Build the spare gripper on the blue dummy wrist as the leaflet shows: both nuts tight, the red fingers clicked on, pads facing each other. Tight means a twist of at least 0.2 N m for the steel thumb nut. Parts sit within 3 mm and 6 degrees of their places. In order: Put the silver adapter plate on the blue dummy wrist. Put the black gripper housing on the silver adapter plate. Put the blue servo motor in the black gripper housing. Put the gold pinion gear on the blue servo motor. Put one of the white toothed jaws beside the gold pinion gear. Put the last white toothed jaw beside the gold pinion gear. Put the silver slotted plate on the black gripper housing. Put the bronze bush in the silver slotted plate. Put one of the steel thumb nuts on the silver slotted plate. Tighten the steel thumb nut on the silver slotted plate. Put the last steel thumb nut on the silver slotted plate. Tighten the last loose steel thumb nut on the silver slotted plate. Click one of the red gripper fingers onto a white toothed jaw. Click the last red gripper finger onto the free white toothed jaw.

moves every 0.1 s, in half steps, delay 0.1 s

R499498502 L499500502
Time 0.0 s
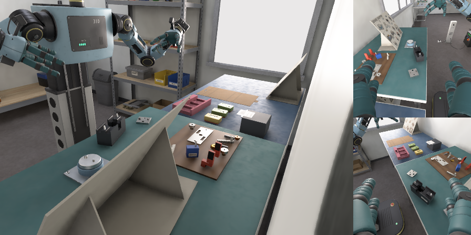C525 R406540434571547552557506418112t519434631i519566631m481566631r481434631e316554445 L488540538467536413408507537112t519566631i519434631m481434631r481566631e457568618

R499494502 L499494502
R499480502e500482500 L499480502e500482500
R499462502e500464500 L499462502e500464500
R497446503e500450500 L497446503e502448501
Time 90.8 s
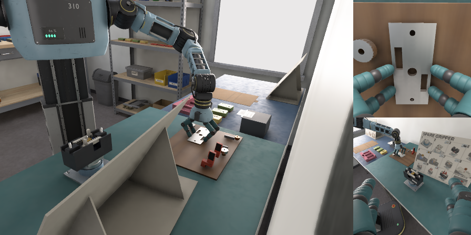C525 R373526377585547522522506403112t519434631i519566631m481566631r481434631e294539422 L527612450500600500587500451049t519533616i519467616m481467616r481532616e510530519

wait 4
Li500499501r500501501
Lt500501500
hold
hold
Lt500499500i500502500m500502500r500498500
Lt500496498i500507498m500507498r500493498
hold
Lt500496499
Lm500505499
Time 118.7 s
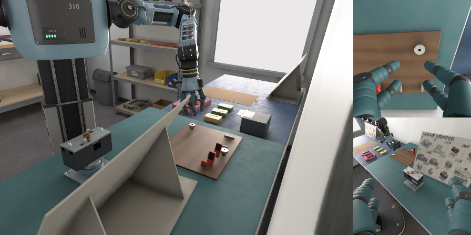C525 R373526377585547522522506403112t519434631i519566631m481566631r481434631e294540421 L523589463517598489552501585037t518527631i519473631m481474631r481526631e508506539

L507528510
hold
L499504503
hold
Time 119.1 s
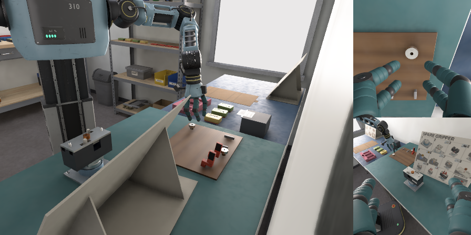C525 R373526377585547522522506403112t519434631i519566631m481566631r481434631e294540421 L525595465516598491549500587037t518527631i519473631m481474631r481526631e508508539

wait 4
L498498501
hold
hold
L496516502500488500500
L497534504500480500500
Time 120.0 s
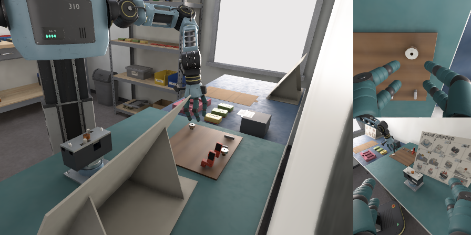C525 R373526377585547522522506403112t519434631i519566631m481566631r481434631e294539421 L525595465517598491549500587037t518527631i519473631m481474631r481526631e508508539

L497544504500480500500
L499542503
L499536503
L498528501
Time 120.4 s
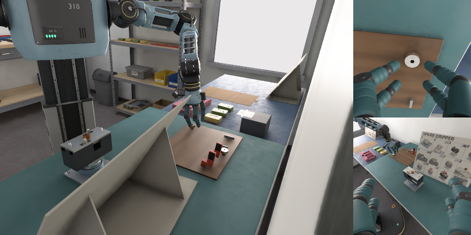C525 R373526377585547522522506403112t519434631i519566631m481566631r481434631e294539421 L525603465517598493540500592037t518527631i519473631m481474631r481526631e508513537

L498518501
hold
hold
hold
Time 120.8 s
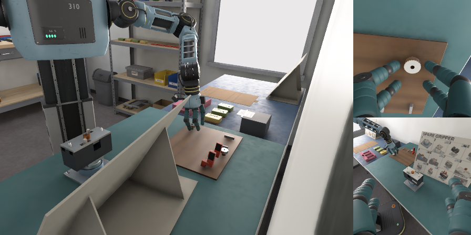C525 R373526377585547522522506403112t519434631i519566631m481566631r481434631e294539421 L525606465517598493540500592037t518527631i519473631m481474631r481526631e508516537

L499498503t500493500i500506500m500506500r500494500
Lt500487500i500512500m500512500r500488500
Li500512500
Lt500496499i500506499m500506499r500494499
Lt500495497i500509496m500507497r500493497
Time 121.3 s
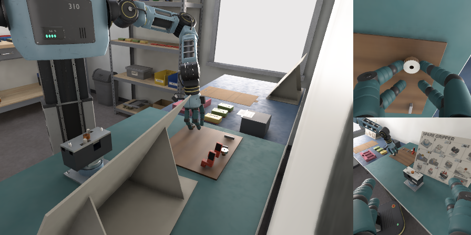C525 R373526377585547522522506403112t519434631i519566631m481566631r481434631e294539421 L525606465517598493540500592021t518518632i519480632m481484631r481517631e508516537

Lt500493496i500513495m500509496r500491496
hold
Lt500491497i500514495m500507497r500492497
L499490503m500504499r500496499
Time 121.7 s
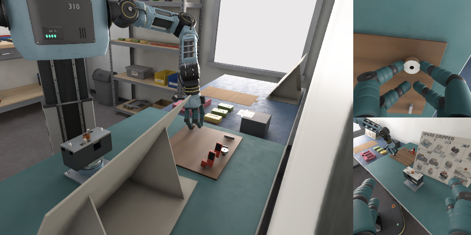C525 R373526377585547522522506403112t519434631i519566631m481566631r481434631e294540421 L525606465517598493540500592020t518517630i519481631m481492627r481509628e508516537

L499474503
L494450496
L486430489499504498500
L471416472497510499500
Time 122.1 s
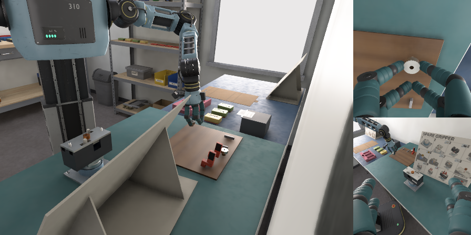C525 R373526377585547522522506403112t519434631i519566631m481566631r481434631e294539421 L524600465518598492540500592019t518517630i519481631m481493627r481507628e508513537

L450408453497520499500
L429412433497526499500
L410422417497532499500e514550460
L399434409498536501500
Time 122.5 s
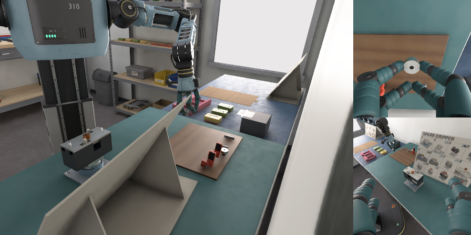C525 R373526377585547522522506403112t519434631i519566631m481566631r481434631e294539421 L515585456518598489550501586019t518517630i519481631m481493627r481507628e509511537

L392446404498540501500
L387456402498540501500
L384464401498540501500
L382470402496542502500
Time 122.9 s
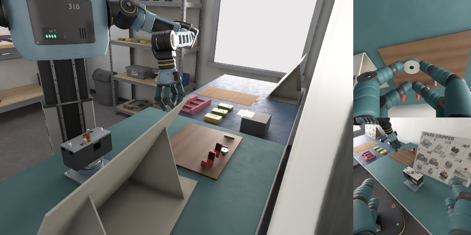C525 R373526377585547522522506403112t519434631i519566631m481566631r481434631e294540421 L497576440514598484569502573019t518517630i519481631m481493627r481507628e511525524

L379476404496542502500
L378480406498542501500
L379484408498540501500e465534361
L381488414500538500500e458520369
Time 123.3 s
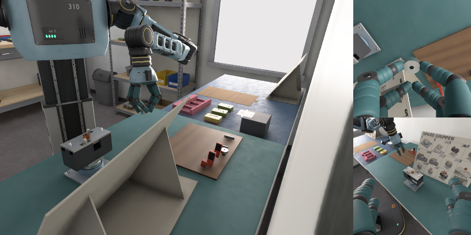C525 R373526377585547522522506403112t519434631i519566631m481566631r481434631e294540422 L473572421509598481586503551019t518517630i519481631m481493627r481507628e507539494

L389494421500536500500
L402498432499532498500
L416500443499528498500
L431504456502522499500
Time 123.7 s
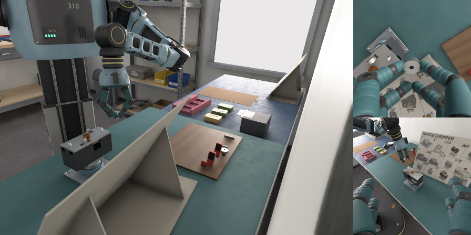C525 R373526377585547522522506403112t519434631i519566631m481566631r481434631e294539422 L457572409506598480594501535019t518517630i519481631m481493627r481507628e500540479

L447508466502518499500
L464508477502512499500
hold
hold
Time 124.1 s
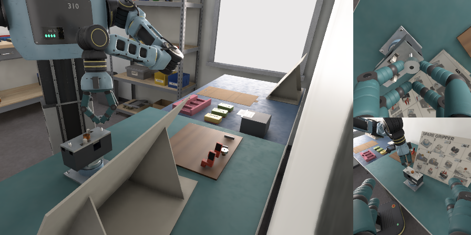C525 R373526377585547522522506403112t519434631i519566631m481566631r481434631e294539422 L448573403505598482597500525019t518517630i519481631m481493627r481507628e494540469

hold
hold
L501500502
hold
L502506504499500503500
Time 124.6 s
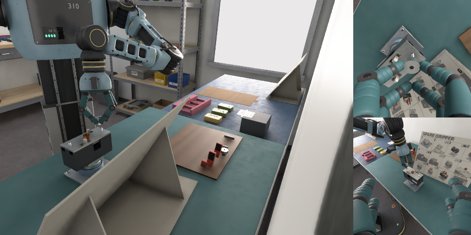C525 R373526377585547522522506403112t519434631i519566631m481566631r481434631e294539422 L448573402505598481597500525019t518517630i519481631m481493627r481507628e493540468

L504510504498500505500
L504512504
L503512505497500504500
L502512504
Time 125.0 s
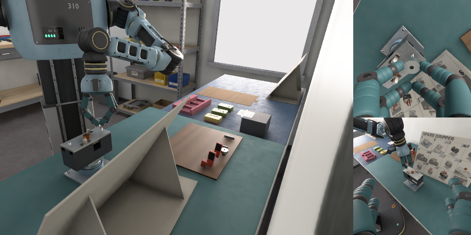C525 R373526377585547522522506403112t519434631i519566631m481566631r481434631e294539422 L448574402503598481597502525019t518517630i519481631m481493627r481507628e494541470

L502512504
L501510502
L501510502
hold
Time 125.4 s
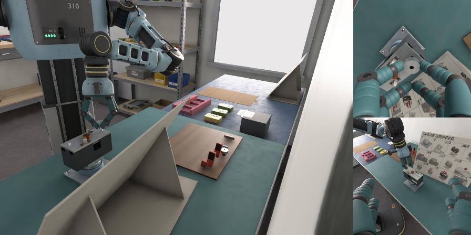C525 R373526377585547522522506403112t519434631i519566631m481566631r481434631e294539422 L448577402502598480597503525019t518517630i519481631m481493627r481507628e494542471

L500504504
hold
hold
L496500502500528500500
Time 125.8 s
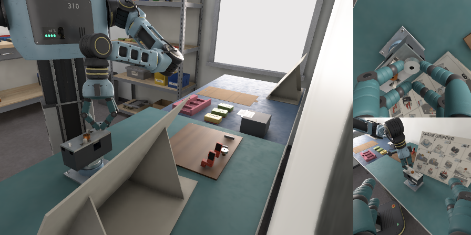C525 R373526377585547522522506403112t519434631i519566631m481566631r481434631e294539422 L448578403502598480597503525019t518517630i519481631m481493627r481507628e494542471

L492500502500558500500
L487500502500592500500
L484500503500616500500
L484500508500630500500
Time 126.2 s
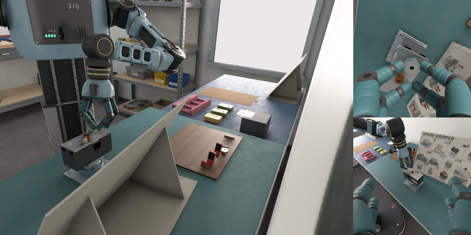C525 R373526377585547522522506403112t519434631i519566631m481566631r481434631e294539422 L447578402495598481599503488019t518517630i519482631m481493627r481507628e496541472

L485498510500636500500t500492498i500515494
L487500513501636502500
L488500517499636503500
L492500520499636503500
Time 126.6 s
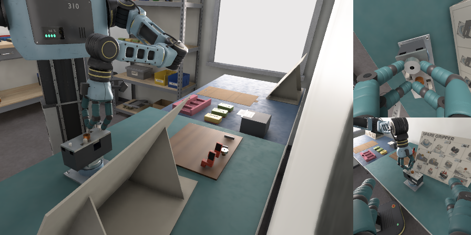C525 R373526377585547522522506403112t519434631i519566631m481566631r481434631e294539422 L444578404483598491560503420019t518518631i519482630m481493627r481507628e498536470

L495500522498638501500
L500498522498638501500
L503500521500636500500
L507500519500636500500
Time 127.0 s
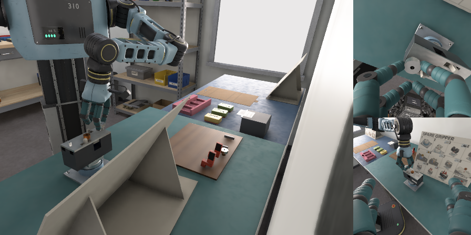C525 R373526377585547522522506403112t519434631i519566631m481566631r481434631e294539422 L443578407481598506482502402019t518518631i519482630m481493627r481507628e498532467

L510500520500636500500
L513500518500638500500
L516500514500638500500
L519498511500638500500
